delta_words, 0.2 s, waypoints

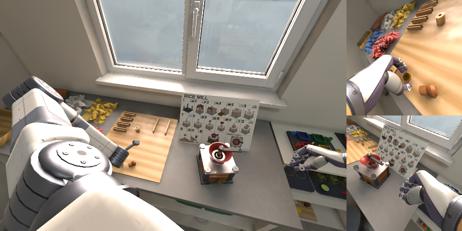R 469 531 278, -43 90 -8, -17 0 99, 2, tips 15 38 124, 21 55 126, 4 55 126, -12 56 122, -27 58 109. L -291 726 401, 0 100 0, 72 0 -69, 40, tips 15 -20 124, 24 -75 125, 7 -75 125, -10 -40 66, -22 -40 59. Base. Camera 754, 0 69 72, 100 0 0

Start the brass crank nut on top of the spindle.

R near 1 open 1t500500500i500500500m500500500r500500500l500500500 L left 1 down 5 tipaway 0 close 1t500500500i500500500m500500500r500500500l501500500 B500500500
